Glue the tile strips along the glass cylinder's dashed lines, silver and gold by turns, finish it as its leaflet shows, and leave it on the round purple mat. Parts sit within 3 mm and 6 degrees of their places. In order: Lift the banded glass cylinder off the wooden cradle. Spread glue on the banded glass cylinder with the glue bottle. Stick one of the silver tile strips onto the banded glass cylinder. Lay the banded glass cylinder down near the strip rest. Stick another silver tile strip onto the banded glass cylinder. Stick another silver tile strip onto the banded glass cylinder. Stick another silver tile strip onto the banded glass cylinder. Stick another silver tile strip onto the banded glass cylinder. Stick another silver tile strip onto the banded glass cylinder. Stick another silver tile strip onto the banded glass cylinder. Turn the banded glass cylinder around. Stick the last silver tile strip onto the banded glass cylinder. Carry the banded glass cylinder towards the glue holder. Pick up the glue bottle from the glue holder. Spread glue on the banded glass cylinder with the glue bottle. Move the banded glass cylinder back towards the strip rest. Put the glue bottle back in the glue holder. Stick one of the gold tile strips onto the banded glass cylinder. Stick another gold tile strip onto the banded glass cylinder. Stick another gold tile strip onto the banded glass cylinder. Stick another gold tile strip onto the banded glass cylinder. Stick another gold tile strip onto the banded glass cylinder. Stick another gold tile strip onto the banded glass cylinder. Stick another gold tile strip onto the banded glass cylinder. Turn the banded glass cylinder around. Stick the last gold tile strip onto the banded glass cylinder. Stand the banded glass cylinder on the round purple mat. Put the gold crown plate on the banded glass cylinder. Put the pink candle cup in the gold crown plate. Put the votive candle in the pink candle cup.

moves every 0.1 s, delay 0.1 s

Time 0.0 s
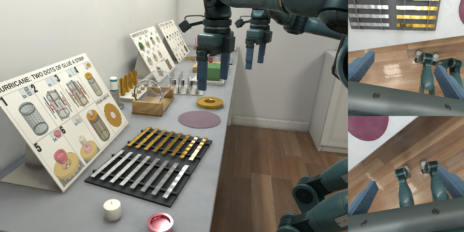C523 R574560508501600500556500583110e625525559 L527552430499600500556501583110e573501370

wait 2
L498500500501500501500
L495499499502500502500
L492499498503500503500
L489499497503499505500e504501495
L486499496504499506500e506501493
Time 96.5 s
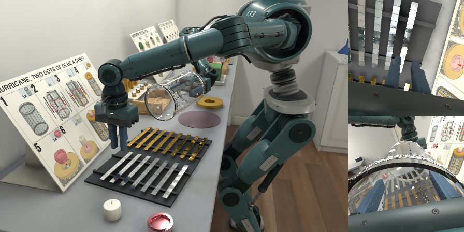C523 R504575473446501416416510554082e516546587 L463599423500600500407500537020e534522423

L503524498
L502520499
L501512500
hold
hold
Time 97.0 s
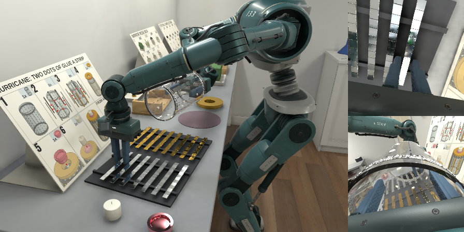C523 R504575473446501416416510554082e516546587 L464609422500600500407500537020e534526423

L500499501500500500487
hold
hold
hold
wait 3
L501488500
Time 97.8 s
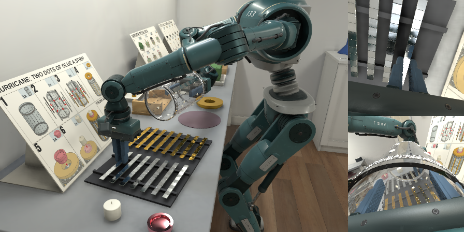C523 R504575473446501416416510554082e516546587 L464609423500600500407500537012e533526423

L501475501
L503461505
L505452509
L507447512499501499500e511474495
L508445515
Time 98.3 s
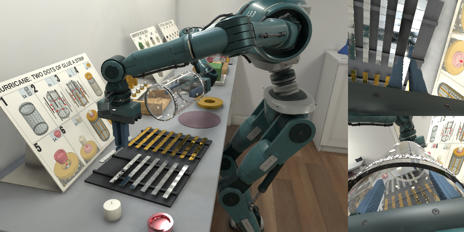C523 R504575473446501416416510554082e516546587 L465594425499600500407499537012e537520421

L510445517500502499500
L512446518
L517450520501502500500
L522455524501502500500
L529465528500503499500
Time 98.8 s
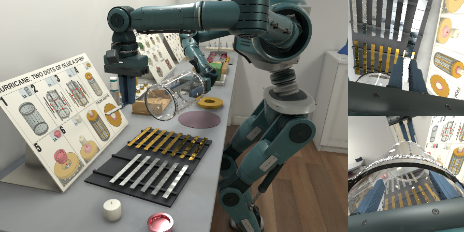C523 R504575473446501416416510554082e516546587 L471565434500600500408500540012e544509418

L535474531500503499500
L539483532501504499500e519496491
L542491532502504499500
L543497532501503499500
L543500532501503499500
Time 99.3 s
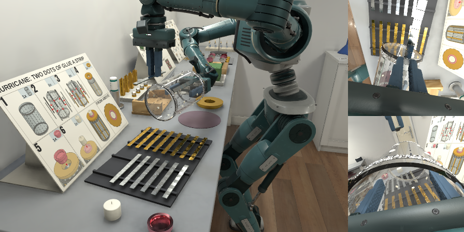C523 R504575473446501416416510554082e516546587 L489552450499600501411499546012e554506413

L542501532502503499500
L540501530502503499500
L534501525501503499500
L525501519501502499500
L514501511501501499500
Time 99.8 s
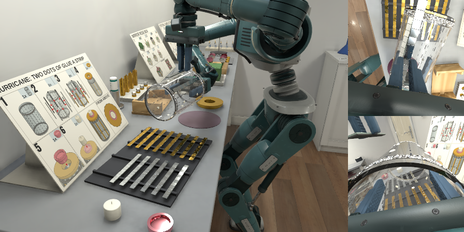C523 R504575473446501416416510554082e516546587 L510552466500600502414499551012e559509410

hold
hold
hold
hold
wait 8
L493502505500501500500e494492504
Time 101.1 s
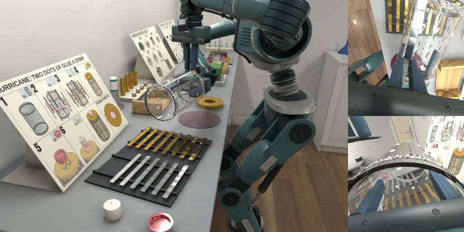C523 R504575473446501416416510554082e516546587 L513553469501600503414499552012e560509410

L485506510
L481509513500502500500
L481511513
L488512508
L496511504
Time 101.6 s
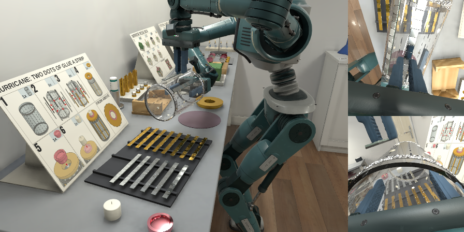C523 R504575473446501416416510554082e516546587 L505557474501600503416500554012e552505414

L500506501
hold
L500500500
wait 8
L500500500500500500514
L500500500500500500504
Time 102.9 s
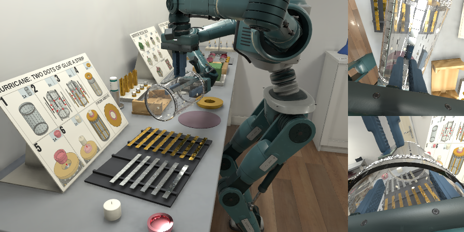C523 R504575473446501416416509554082e516546587 L504559474501600503416499553012e551505415

hold
hold
hold
hold
L500497500
L498487498
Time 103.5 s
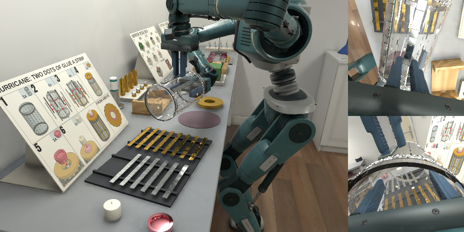C523 R504575473446501416416510554082e516546587 L504559474501600503415499553016e551505415

L494478492500499500504
L482479479499498500500
R500498500500500502500 L470486465499496500500e503498499
R500498500503500507500 L464496457499495500500e501500500
R500498500506500513500 L464504455499495501500
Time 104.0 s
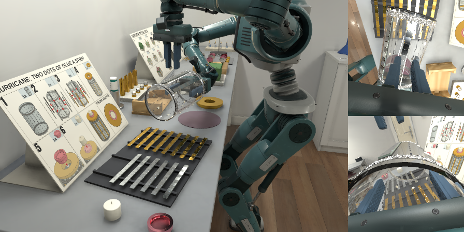C523 R504575473446502416416509554082e516546587 L497551466501600503414500551020e552504415

R501498500510500518500e498486492 L467515457499496501500
R500498500512500521500 L471525461499496500500
R500498500513500522500 L477534466499496500500
R500498500513500522500 L483539471499497501500
R500498500512500522500e500494495 L486541473499498501500
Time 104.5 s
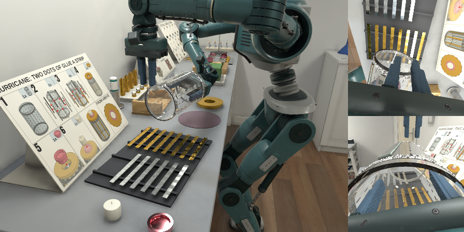C523 R504575473446501416419471551082e515538583 L481560443501600502410500543020e550508415

R501498500511500520500e500502501 L487543475499498501500
R499498501509500516500e500503502 L488543476499498501500
R500498500506500512500 L488543477499498501500
R500498500503500507500 L488542476499498500500
L488541477
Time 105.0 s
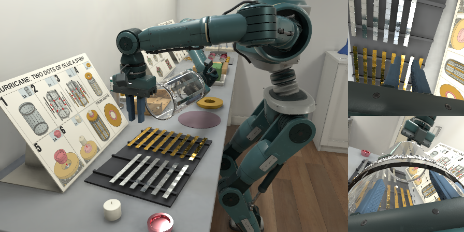C523 R504574473446501416434438541082e515536582 L474583430500600501408500540020e546515415

L490534481500499501500e489510506
L493525486500499501500
R501498500 L496513493
L499504498
hold
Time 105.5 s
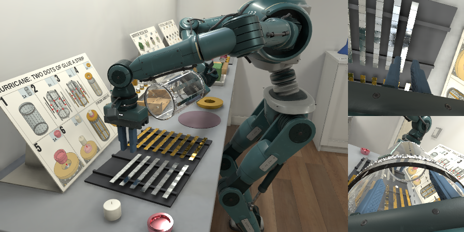C523 R504575473446502416435436541082e515535582 L470599420501600500407500538020e541521418

hold
hold
hold
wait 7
L502511499500499500500
L504521499e502513498
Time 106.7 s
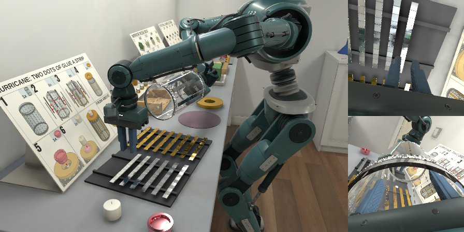C523 R504575473446502416435436541082e515535582 L470599420500600500407500538020e541521418

L504525499500499500500
L502521499
L501512500
hold
hold
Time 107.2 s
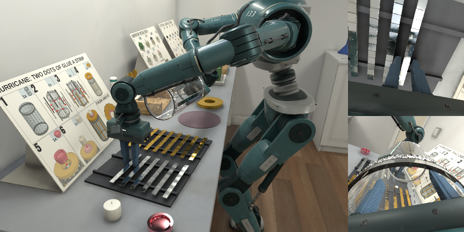C523 R504575473446502416435436541082e515535582 L471609420500600500407500536020e540526418

L500499500499500501488
hold
L500499500500500500500
hold
hold
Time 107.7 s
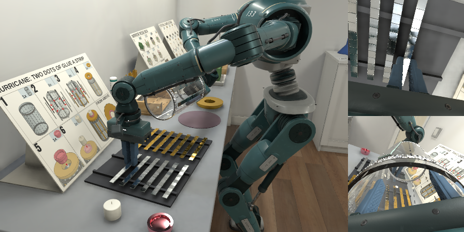C523 R504575473446502416435436541082e515535582 L471609420500600500407500536012e540526418

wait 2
L500489501
L500475502
L500461505
L501453510
L500447515500501499500
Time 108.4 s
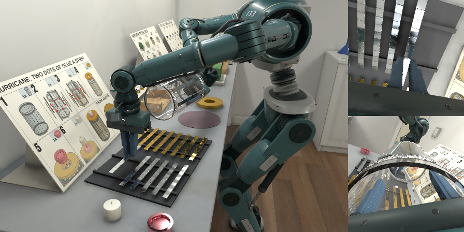C523 R504575473446502416435436541082e515535582 L471600421499600500407499536012e543523417

L501445518500502499500e503479501
L501445520
L504447521500502500500
R500498500 L509450524500503499500
L515455527500503499500
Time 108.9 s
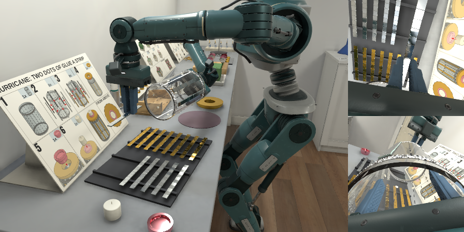C523 R504575473446502416435436541082e515535582 L471571430499600500408500539012e545513416

L524464530501503500500
L532473532501504500500
L537482533501504499500
L539491533501504499500e515498493
L541497532501504499500
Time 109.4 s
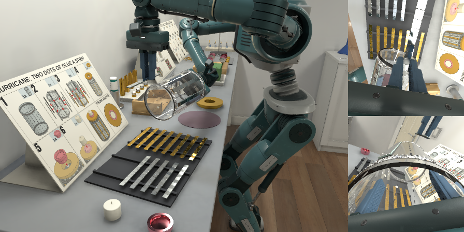C523 R504575473446502416435436541082e515535582 L485553447499600500411499545012e551509414

L543500532501504499500
L542501531502504499500
L540502530502504499500
L533502525501503499500
L525501519501502499500
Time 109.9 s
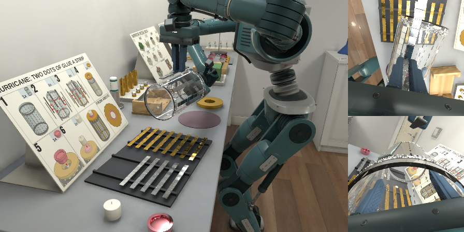C523 R504575473446502416435436541082e515535582 L506552464500600502414499552012e558510410

L514501510
hold
L500500501
hold
hold
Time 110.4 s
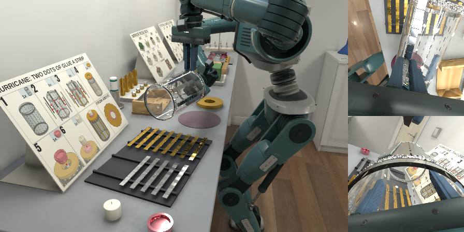C523 R504575473446502416435436541082e515535582 L513553469501600503415499553012e559510410

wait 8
L500500501
L493502505500501500500
L486505510e487490508
L482509513500501500500
L482511513500501501500
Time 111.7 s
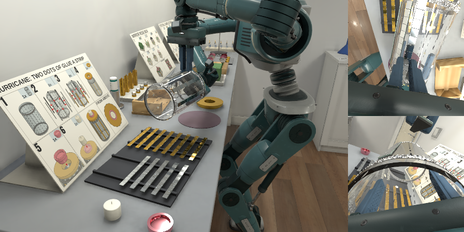C523 R504575473446502416435436541082e515535582 L509554472501600503416500554012e556508412

L488512509500501501500
L496510504
L500506501
hold
hold
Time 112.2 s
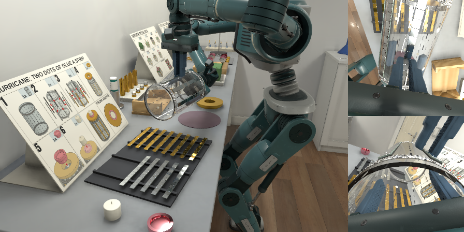C523 R504575473446502416435436541082e515535582 L504559475500600503417499555012e551507415

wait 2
L500500500500500500515
L500500500500500500504
L500498500
L499487498
L494477492500499500504
L482479478500497500500
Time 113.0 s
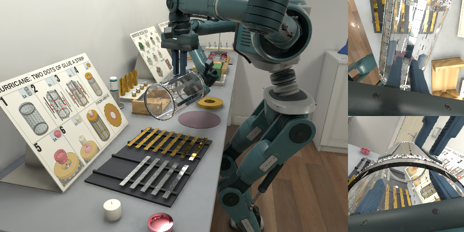C523 R504575473446502416435436541082e515535582 L504557474500600503417499555016e551507415

R500498500499500502500 L470486465499495500500e503500498
R500499500502500507500e500506503 L464496457499494500500e501500499
R500498500506500512500e500506504 L464504455499494500500
R500498501510500517500e500501501 L469516456499495500500
R501498500512500521500e500500500 L475526459499496500500
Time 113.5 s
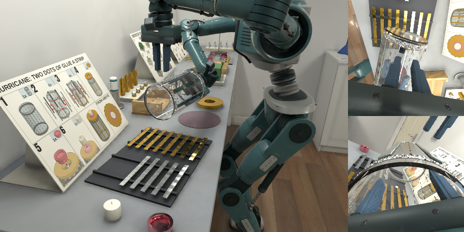C523 R504575473446501416441429537082e515537582 L490551456501600502412499548020e551507414

R501499499513500522500e500504502 L482533463499497501500
R500499500513500522500e500502501 L488538468499497501500
R500498500512500521500e500501501 L491542471499497501500
R501498500510500520500e500500500 L493543473499498501500
R501498500508500516500e500502501 L494542473499498501500
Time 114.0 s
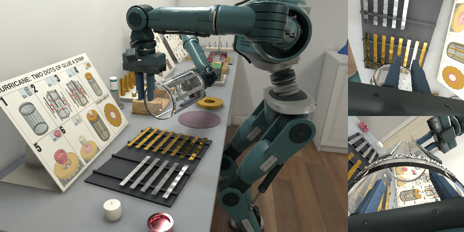C523 R504574473446502416473405515082e515536582 L481569436501600501409500542020e551513413

R500498500506500512500e500504503 L494542473499498500500
R500498500503500507500 L494542474499498500500
L494540475500498501500
L495533478500498501500
L496525484
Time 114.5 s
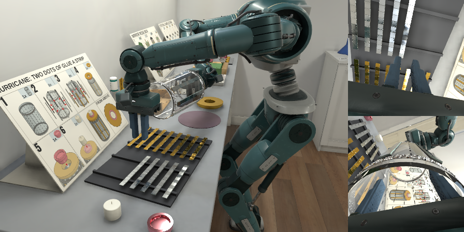C523 R504575473446501416491400504082e515537582 L478592422501600500408500538020e549520413

L498513492
hold
L500499500
hold
hold
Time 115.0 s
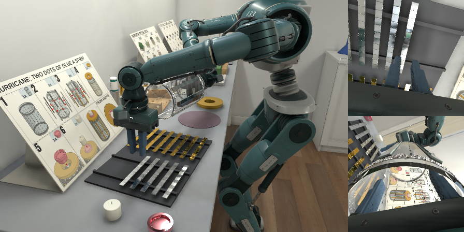C523 R504575473446501416491401504082e515537582 L477599417500600500407500538020e548522413

hold
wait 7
L502510500500499500500
L504520499
L504524499499499500500
L502520499
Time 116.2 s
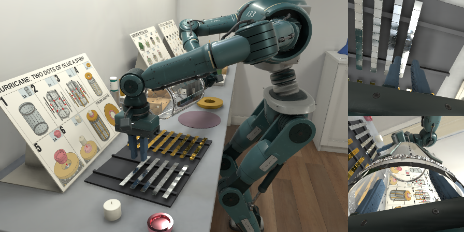C523 R504575473446501416491401504082e515537582 L477605417500600500407500537020e548523413

L501512500
hold
hold
L501499500500500500487
hold
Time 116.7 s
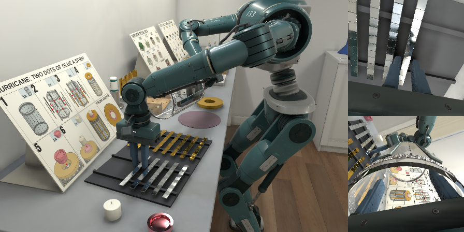C523 R504575473446501416491401504082e515537582 L478609417500600499407500536018e547525414

hold
hold
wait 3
L500488500
L500475501
L502461504e511487495
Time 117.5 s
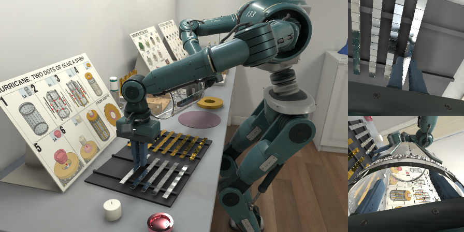C523 R504575473446501416491401504082e515537582 L478606417500600499407500536012e547525414

L505452507500501500500e514485494
L508446510e515485494
L509444512500502499500
L508443513
L509443513500501499500
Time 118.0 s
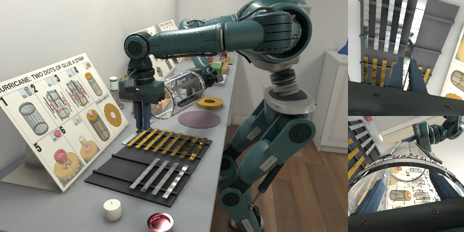C523 R504575473446501416491401504082e515537582 L481579422500600499408500538012e554518411

L511445515500502500500
L514448519501503500500
L518455526501503499500e504487501
L523464533500503499500
L527477539500504499500
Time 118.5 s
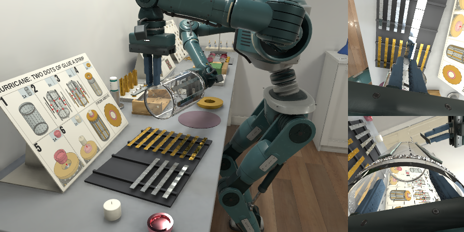C523 R504575473446501416491401504082e515537582 L488552433500600500409500542012e558512410

L529490542501505499500
L530501544501505499500
L530507544501505499500
L530510543502505499500
L529511540502505499500e498496502
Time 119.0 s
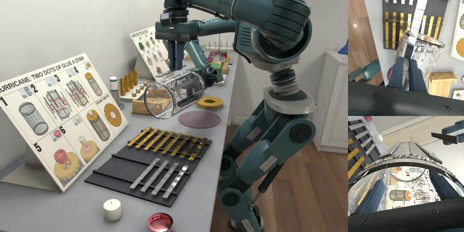C523 R504575473446501416491401504082e515537582 L503549455500600500414500550012e560511410

L524509534501504499500
L517507526501503499500
L510505515
hold
hold
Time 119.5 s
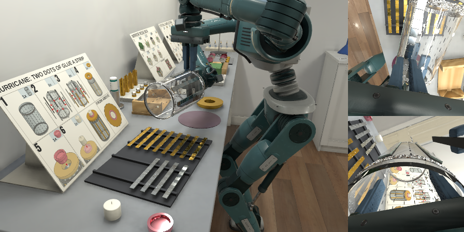C523 R504575473446501416491401504082e515537582 L513553469501600502416500555012e558509411

hold
hold
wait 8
L493502506
L485504512499500501500
L481507515499501501500
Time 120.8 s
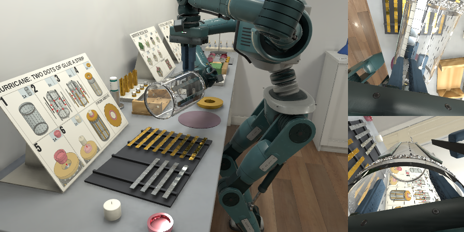C523 R504575473446501416491401504082e515537582 L510553470501600502416500555012e557509411

L482510514
L488511509
L496510503
L500506501
hold
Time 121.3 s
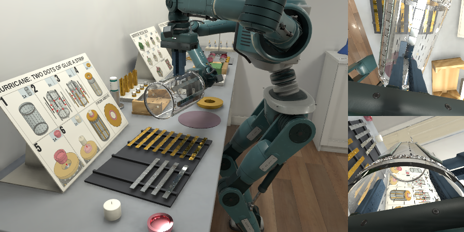C523 R504575473446501416491401504082e515537582 L504559475501600501417500556012e549507415

hold
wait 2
L500500500500500500514
L500500500500500500504
hold
L500492499
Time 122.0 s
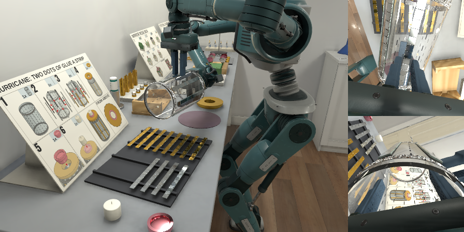C523 R504575473446501416491401504082e515537582 L504559475501600501417500555020e549507415

L499480496500499500504e504491501
L493477481500498500500
L486483463499497500500
R500498500501500504500 L482493450499495500500
R500498500505500510500e500500500 L481501446500494500500
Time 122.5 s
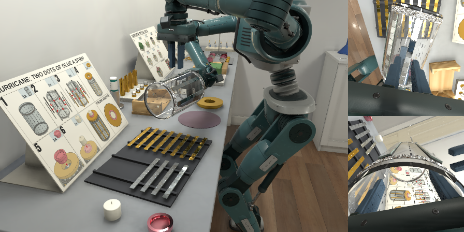C523 R504575473446501416491401504082e515537582 L501551467501600501415500553020e553506414

R500498500509500516500e500501501 L482512448500495501500
R500498500511500520500e500500500 L483522453499496501500
R500498500512500522500e500502501 L485531460499496500500
R501498500513500523500e500504502 L488538467499497500500
R500498500512500522500e500501501 L490541471499497501500
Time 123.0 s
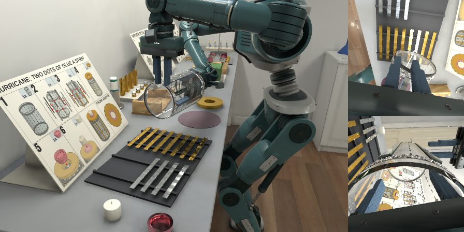C523 R504574473446501416519403486082e515536582 L492559440501600501411500545020e559514409

R500498500511500521500e500502501 L491541474499497501500
R500498500510500518500e500501501 L491541475500497501500
R501499500508500514500e500501501 L491542475500498500500
R501498500504500509500 L491542474500498500500
L491541475500498501500
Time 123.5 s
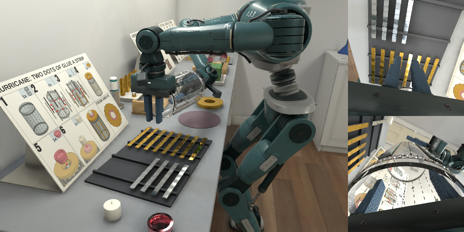C523 R504574473446502416550420466082e515536582 L487581426501600501409500541020e559519408

L492536478499498501500
L493529483499498501500
L495518490
hold
L500500500
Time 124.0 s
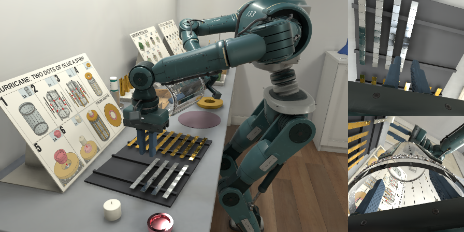C523 R504575473446502416552422465082e515536582 L483599415500600500407500538020e555523410

hold
hold
hold
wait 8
L503510499500499500500
L505521498
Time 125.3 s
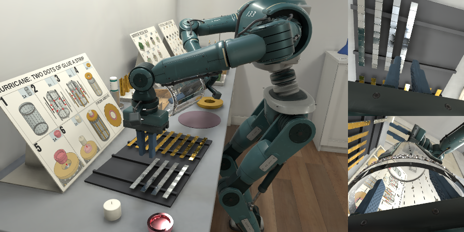C523 R504575473446501416552422465082e515536582 L483599415500600500407500538020e555523410

R500498500 L504524498
L502520499
L501512500
hold
hold
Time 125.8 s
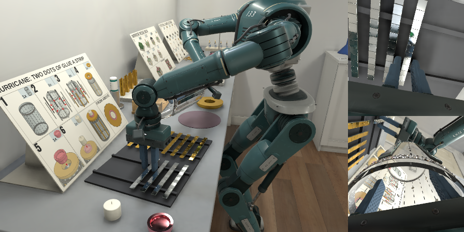C523 R504575473446501416552422465082e515536582 L485609414500600500407500537020e554525410

L500499500501499500488
hold
L501500500500500500500
hold
hold
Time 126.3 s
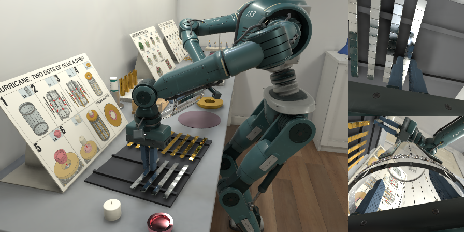C523 R504575473446501416552422465082e515536582 L485609414500600500407500536012e554525410

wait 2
L500487501
L501473502
L503458506500501500500
L505450509
L507444513500501500500
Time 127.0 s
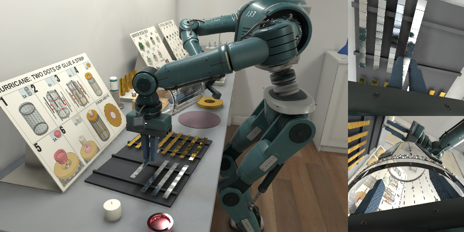C523 R504575473446501416552422465082e515536582 L486599415500600500407499537012e557523409

L508442516500502499500e509489498
L510442519500502499500e506488499
L511445522500502499500
L515450528500503500500
L518457534500504500500
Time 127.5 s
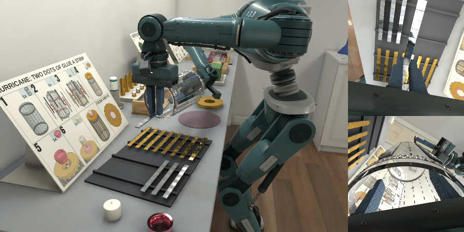C523 R504574473446501416552422465082e515536582 L490569424500600501408499540012e563518407

L521467540500505499500
L523477545500505499500
L525486548500505499500
L526493549500506499500e495490503
L526498549501506499500e493487505
